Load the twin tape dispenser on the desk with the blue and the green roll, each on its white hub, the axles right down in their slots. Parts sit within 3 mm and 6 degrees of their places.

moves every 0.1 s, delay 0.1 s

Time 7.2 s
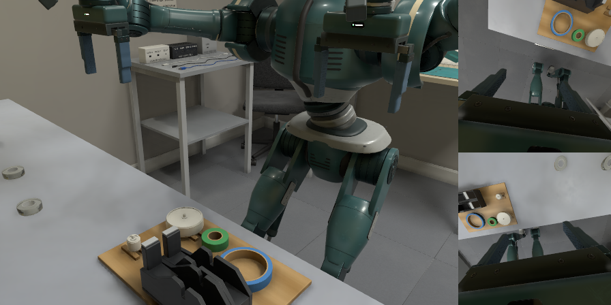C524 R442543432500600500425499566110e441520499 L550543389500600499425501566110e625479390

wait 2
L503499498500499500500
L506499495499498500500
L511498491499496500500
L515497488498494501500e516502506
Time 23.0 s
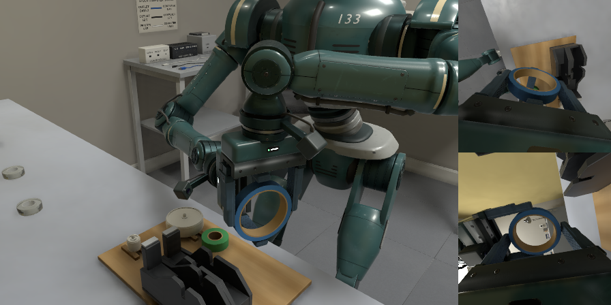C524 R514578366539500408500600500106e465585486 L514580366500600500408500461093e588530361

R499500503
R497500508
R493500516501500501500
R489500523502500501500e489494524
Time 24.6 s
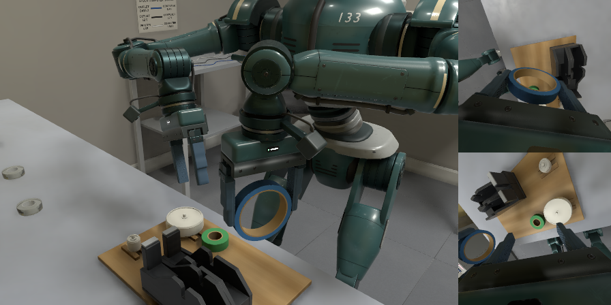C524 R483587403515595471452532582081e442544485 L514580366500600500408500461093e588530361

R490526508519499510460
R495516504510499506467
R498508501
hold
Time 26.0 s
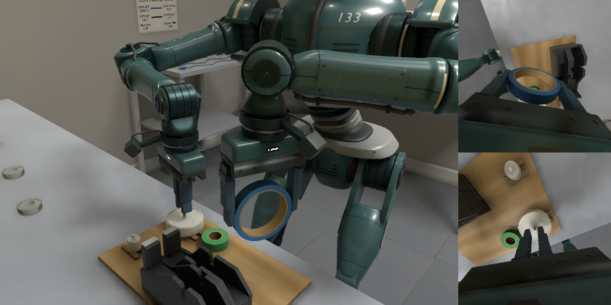C524 R479604407500600500448500585014e446546474 L514580366500600500408500461093e588530361

R500509500
R501505500
hold
hold
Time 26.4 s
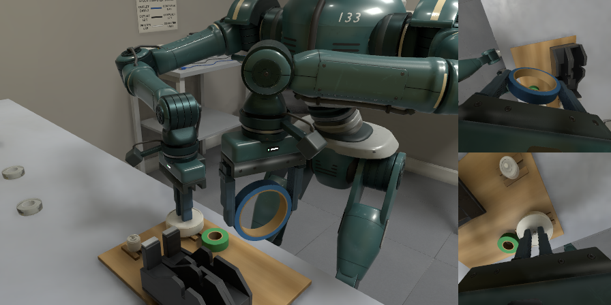C524 R479607407500600500448500585014e447547474 L514580366500600500408500461093e588530361

R500502500500500500486
hold
hold
hold
hold
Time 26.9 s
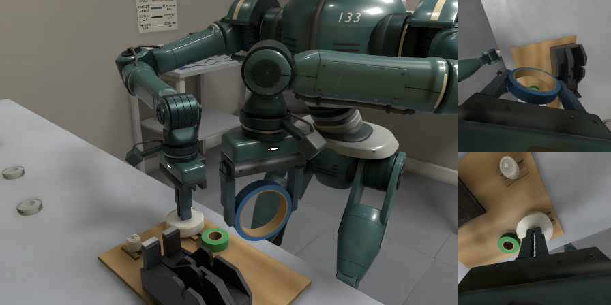C524 R479607407500600500448500585005e447547474 L514580366500600500408500461093e588530361

hold
R501497500
R501491500499500499500
R500476500494501497500
R501463500488501494500
R505456497479502489500
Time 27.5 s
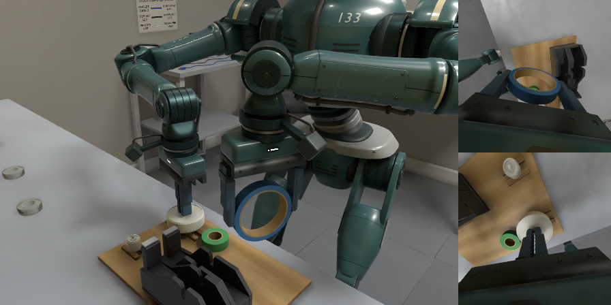C524 R479603407501600497448504585005e445546476 L514580366500600500408500461093e588530361

R510455493472502485500
R517459488468503482500
R523465482465503481500
R527475477465503481500
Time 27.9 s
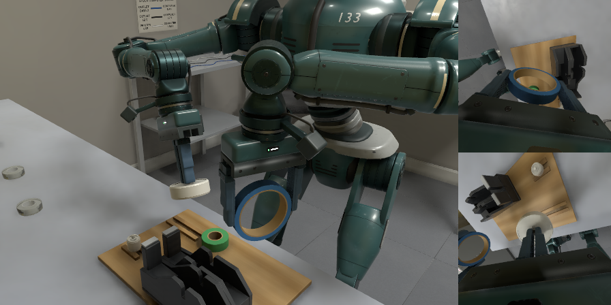C524 R483585404519590460455544578005e440545493 L514580366500600500408500461093e588530361

R530483475465503482500
R531492473464503482500
R532499472464503482500
R531503470466502482500
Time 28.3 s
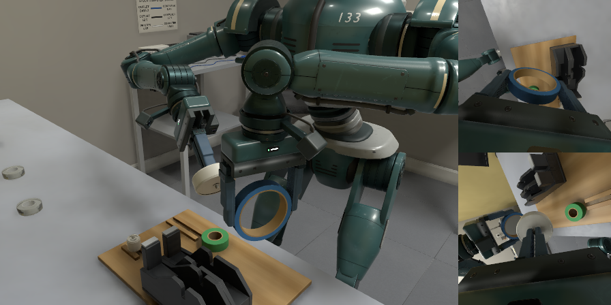C524 R495577394536552422475585546005e443556503 L514580366500600500408500461093e588530361

R528503471470502484500
R521504475478502488500
R515504480486502493500
R509503487493501496500
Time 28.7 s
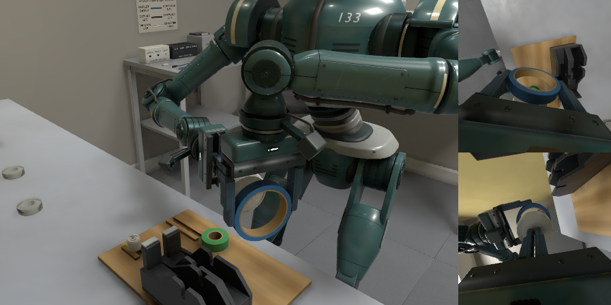C524 R506578382540507409497600506005e456578502 L514580366500600500408500461093e588530361

R504501493
R501500497
hold
hold
